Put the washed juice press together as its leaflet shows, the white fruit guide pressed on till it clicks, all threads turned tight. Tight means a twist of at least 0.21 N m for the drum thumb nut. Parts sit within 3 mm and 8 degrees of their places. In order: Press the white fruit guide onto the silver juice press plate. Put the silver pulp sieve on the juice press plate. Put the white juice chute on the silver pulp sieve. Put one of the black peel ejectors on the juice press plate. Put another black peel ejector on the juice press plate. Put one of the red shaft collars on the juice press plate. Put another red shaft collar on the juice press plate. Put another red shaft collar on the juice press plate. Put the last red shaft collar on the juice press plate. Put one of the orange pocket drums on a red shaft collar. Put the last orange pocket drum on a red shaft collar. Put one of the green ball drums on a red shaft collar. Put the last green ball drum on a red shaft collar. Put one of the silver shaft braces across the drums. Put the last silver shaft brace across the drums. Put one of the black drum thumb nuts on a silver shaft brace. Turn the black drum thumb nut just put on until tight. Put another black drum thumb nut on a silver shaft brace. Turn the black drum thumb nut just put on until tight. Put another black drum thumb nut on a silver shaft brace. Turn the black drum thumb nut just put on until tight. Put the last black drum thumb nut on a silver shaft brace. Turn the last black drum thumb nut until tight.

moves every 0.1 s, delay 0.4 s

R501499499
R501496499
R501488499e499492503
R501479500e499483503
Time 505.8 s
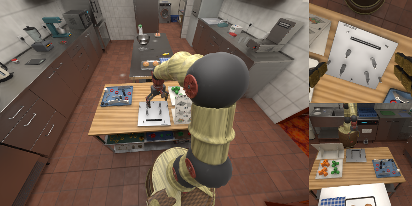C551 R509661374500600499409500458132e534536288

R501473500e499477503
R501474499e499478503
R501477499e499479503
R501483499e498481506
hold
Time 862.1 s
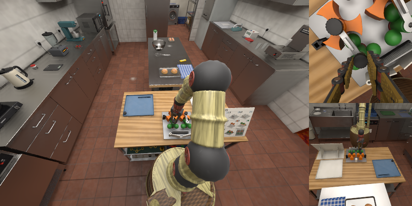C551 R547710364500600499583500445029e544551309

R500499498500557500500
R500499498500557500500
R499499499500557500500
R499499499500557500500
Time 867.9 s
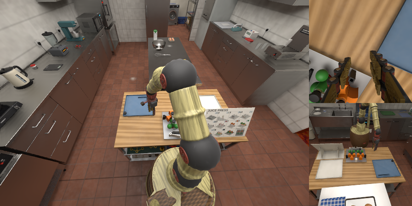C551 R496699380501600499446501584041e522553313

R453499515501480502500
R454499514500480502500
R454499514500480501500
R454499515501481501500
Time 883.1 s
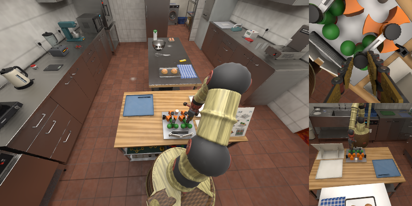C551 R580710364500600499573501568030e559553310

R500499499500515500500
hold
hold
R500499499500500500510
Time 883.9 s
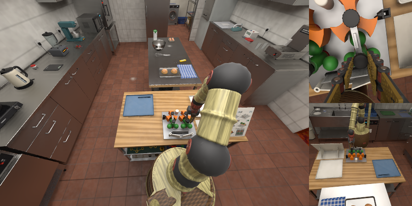C551 R580710364499600499599500485030e559553310

R499498498500478499500
R499498498500457499500
R499498499500444500500
R499499499500442500500
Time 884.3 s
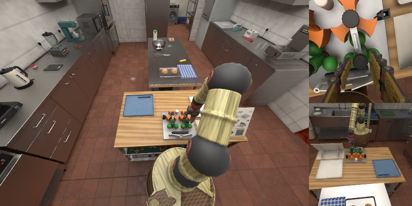C551 R580710364499600499599501485038e559554310

R500499499500442500500
R500498498500442500500
R500498498500442500500
R500498499500442500500
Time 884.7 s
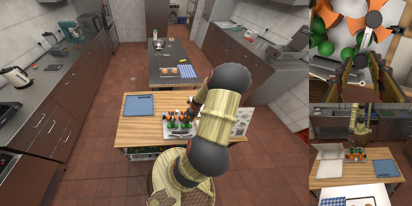C551 R580710364500600499591500542037e559553310

R499498499500441500500
R499498499500441500500
R499498498500442500500
R500499498500442500500
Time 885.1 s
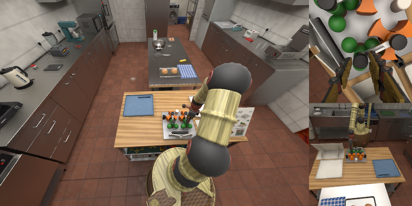C551 R580710364500600500532500595037e559553310

R500499499500442500500
R500499499500442500500
R500498499500442500500
R500498498500442500500
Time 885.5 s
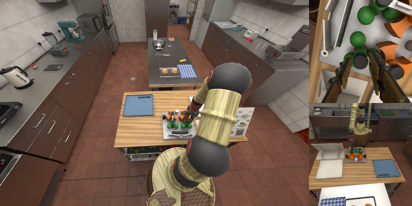C551 R580710364500600500453500588037e559553310

R499498499500442500500
R499498499500442500500
R499498499500442500500
R500499498500442500500
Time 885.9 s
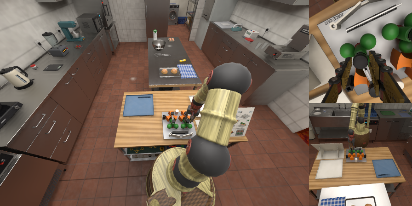C551 R580710364499600499404500527037e559553310

R500499498500441500500
R500499499500441500500
R499498499501442500500
R499498499501442500500
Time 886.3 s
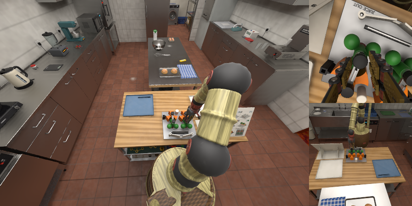C551 R580710364499600499414499449037e559553310

R500498498500442500500
R500498499500442500500
R499498499500442500500
R499498499501446500500
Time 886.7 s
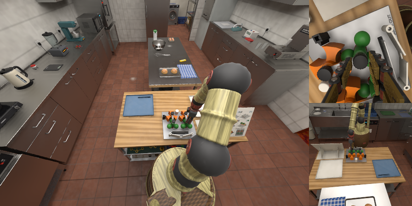C551 R580710364499600499478499403037e559554310

R499498498500464500500
R500499498500485500500
hold
hold
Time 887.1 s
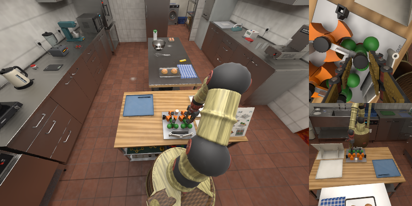C551 R580710364500600499555499416037e559554310

hold
R499498499500500500463
hold
hold
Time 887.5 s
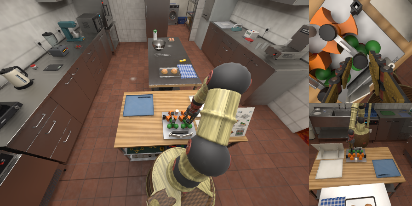C551 R580710364500600499572499431037e559554310

hold
hold
hold
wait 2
R500498499501512500500
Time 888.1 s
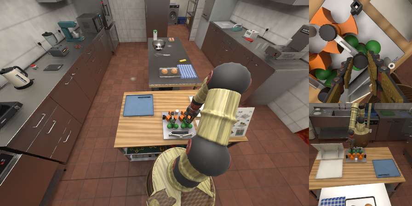C551 R580710364500600499572499431031e559554310

R500498499501534500500
R500498499500551500500
R500498499500557500500
R500498498500558500500
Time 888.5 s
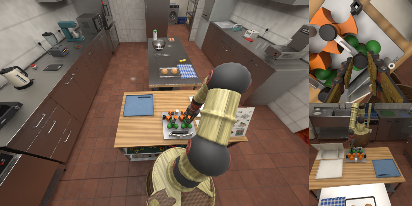C551 R580710364500600499572499431030e559554310

R500498498500559500500
R500498498500559500500
R500498498500558499500
R500498498500558499500
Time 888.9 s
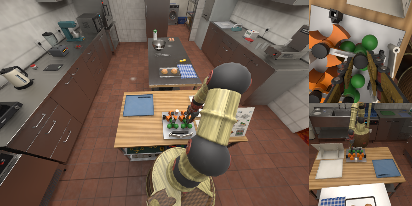C551 R580710364499600499521499402030e559554310

R500498498500558500500
R500498498500558500500
R499498498500558500500
R499498498500558500500
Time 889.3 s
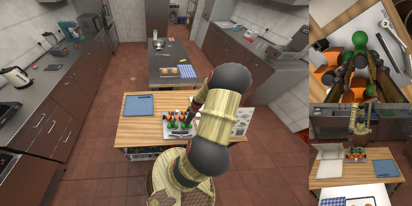C551 R580710364500600499443499418030e559553310

R499498498500559500500
R499498498500559500500
R499498498500558500500
R499498498500558500500
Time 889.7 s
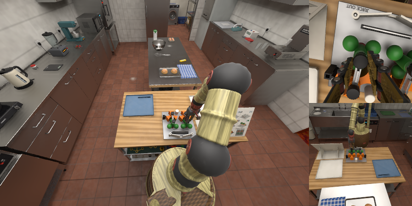C551 R580710364500600499401499484030e559553310

R499498498500558500500
R499498498500558500500
R499498498500558500500
R499499499500559500500
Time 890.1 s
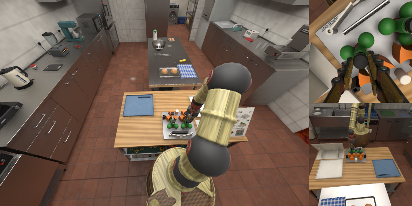C551 R580710364499600499420500560030e559553310

R499499499500559500500
R499499499500558500500
R499499499500558500500
R499499499500558500500
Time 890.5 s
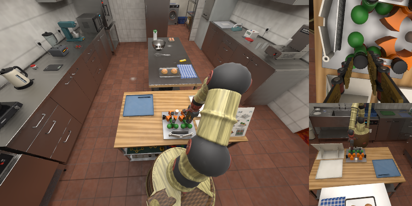C551 R580710364500600499488501599030e559553310

R499499499500558500500
R499499499500558500500
R499499499500559500500
R500499499500547500500
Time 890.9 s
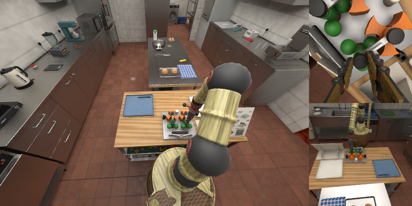C551 R580710364500600499564501577030e559554310

R500499499500525500500
hold
hold
hold
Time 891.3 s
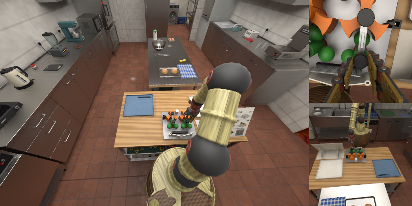C551 R580710364500600499600500506030e559554310

R500498499500500500510
R500498499500500500507
hold
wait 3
R499499498
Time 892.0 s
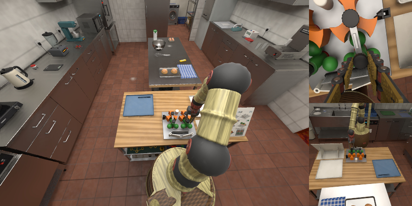C551 R580710364500600499599500484030e559554310

hold
R499499498500488500500
R499498499500466500500
R499498499500449500500
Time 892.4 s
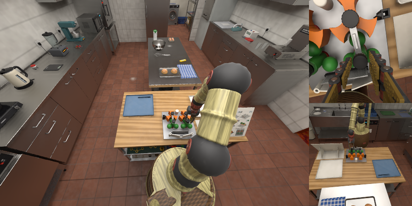C551 R580710364500600499599500484037e559554310

R500498499500443500500
R500498498500442500500
R500498498500441500500
R499498498500441500500
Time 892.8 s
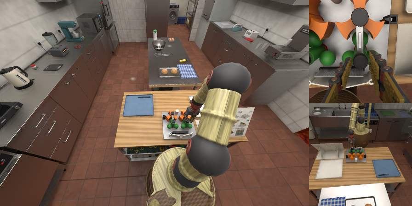C551 R580710364500600499599500514037e559554310

R499498499500442500500
R500498499500442500500
R500498499500442500500
R500498498500442501500
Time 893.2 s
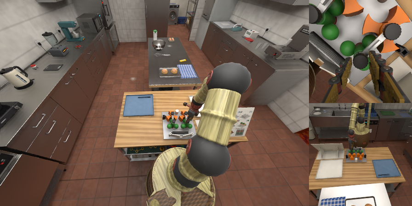C551 R580710364500600499558501581037e559554310

R499498499500442500500
R500498499500442500500
R499498499500442500500
R500498498500442500500
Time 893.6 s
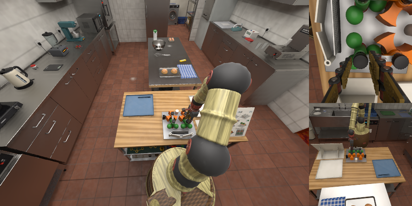C551 R580710364500600499482501598037e559553310

R500499498500442500500
R500499498500442500500
R499498499500442500500
R499498499500441500500
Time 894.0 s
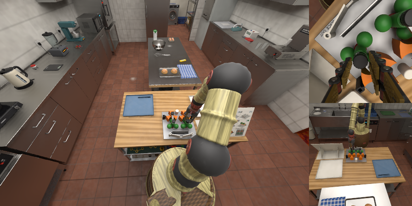C551 R580710364500600499416500555037e559553310

R499498499500441500500
R500499499500442500500
R500498499500442500500
R500498499500442500500
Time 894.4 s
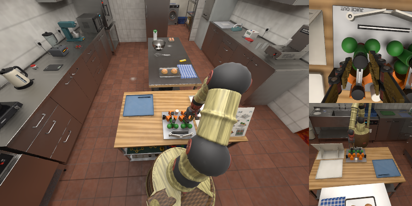C551 R580710364500600499403499477037e559553310

R499498499500442500500
R499499498500442500500
R499499498501442500500
R500498498501442500500
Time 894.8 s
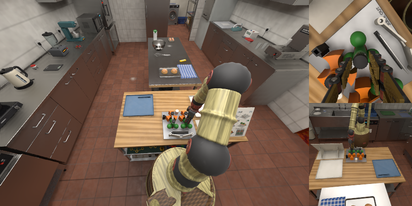C551 R580710364500600499450499414037e559553310

R500498499500442500500
R500498499500454500500
R499499499500475500500
hold
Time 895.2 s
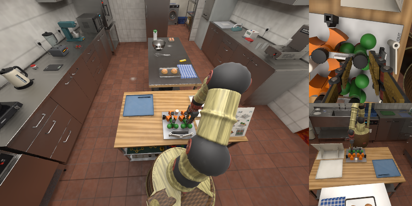C551 R580710364500600499528499404037e559553310

hold
hold
hold
R500498499500500500463
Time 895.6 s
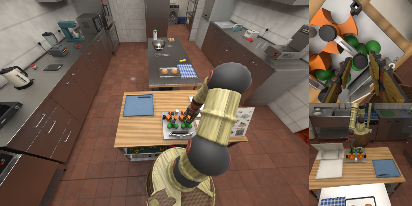C551 R580710364500600499572500431037e559553310

hold
hold
hold
hold
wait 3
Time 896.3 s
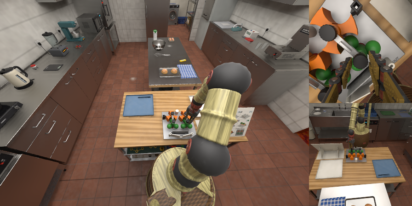C551 R580710364500600499572499431034e559553310

R499498498500504500500
R499498498500523500500
R500498498500543500500
R500498498500555500500
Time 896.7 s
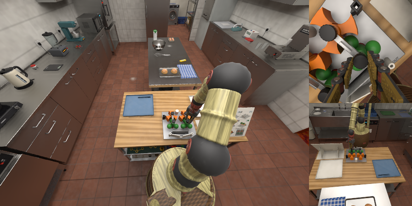C551 R580710364500600499572499431030e559553310

R500498498500558500500
R499498498500558500500
R499498499500558500500
R499498499500558500500
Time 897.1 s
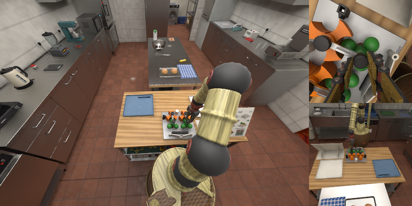C551 R580710364500600499540499408030e559553310

R499498499500559500500
R499498499500559500500
R499498499500558500500
R499498499500558500500
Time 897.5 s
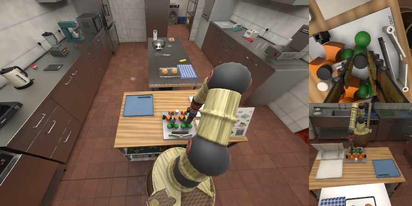C551 R580710364500600499462499408030e559553310

R499498499500558500500
R499498499500559500500
R500498499500559499500
R500498499500558499500
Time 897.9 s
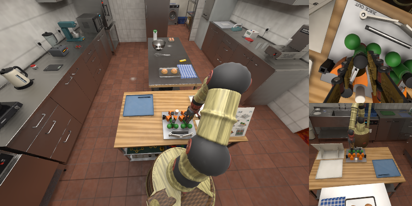C551 R579710364499600499407499464030e559553310

R499498499500558500500
R499498498501558500500
R499498499500558500500
R499498499500558500500
